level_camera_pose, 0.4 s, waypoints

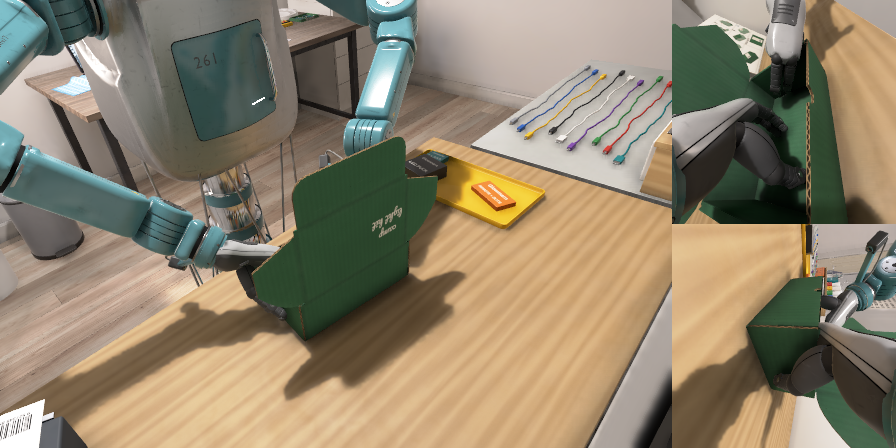R -118 510 474, 42 74 -53, 82 -5 57, 5, tips 10 37 123, 21 56 124, 5 59 124. L -23 520 568, 0 100 -1, 35 1 94, 67, tips 16 -6 124, 21 -87 126, 4 -88 125. Base. Camera 537, -5 60 80, 100 8 0
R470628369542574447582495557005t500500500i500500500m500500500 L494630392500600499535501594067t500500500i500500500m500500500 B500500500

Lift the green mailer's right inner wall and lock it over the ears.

R471632368541574447582495557000t506510498i499496499m500502501 L494634393500600500537500593051t492491500m503501502
